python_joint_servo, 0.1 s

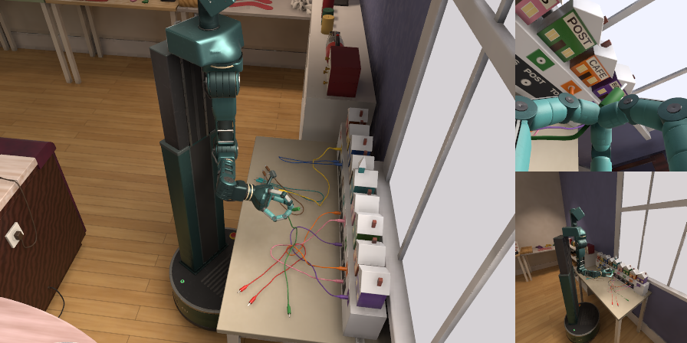R joints 47 -15 122 70 -102 -8, 429 -41 256, 98 21 -6, 21 -84 51, 0, tips 0 -10 137, 5 3 135, -9 5 137. Torso joints 737. Base. Camera 939 -867 1309, -47 57 -67, 77 64 2
arm.servo_j([0.822, -0.267, 2.135, 1.230, -1.774, -0.145])
arm.gripper.move(0.000)
arm.move_thumb(0.000, -0.010, 0.137)
arm.move_index(0.005, 0.003, 0.135)
arm.move_middle(-0.009, 0.005, 0.137)
torso.move(0.737)
base.move(0.000, 0.000, 0.000)

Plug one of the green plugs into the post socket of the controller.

arm.servo_j([0.729, -0.181, 1.966, 1.089, -1.765, -0.116])
arm.move_thumb(0.000, 0.001, 0.129)
arm.move_index(-0.006, -0.003, 0.126)
arm.move_middle(0.004, -0.002, 0.127)
